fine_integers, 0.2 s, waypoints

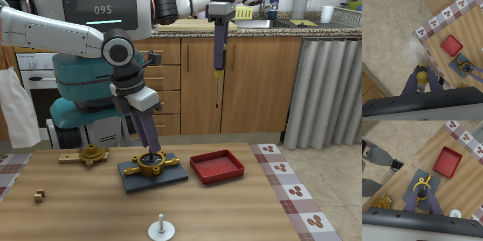R 424 6 101, -4 25 -97, 98 18 0, 28. L 325 278 251, 0 0 -100, 64 -77 0, 28. Base. Camera 1007 -244 484, -77 45 -45, 50 87 0
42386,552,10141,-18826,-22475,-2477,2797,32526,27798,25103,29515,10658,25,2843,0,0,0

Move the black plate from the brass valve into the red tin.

42385,553,8942,-18832,-22484,-2475,2797,32504,27799,25155,29514,10657,28,0,-23,1,-1
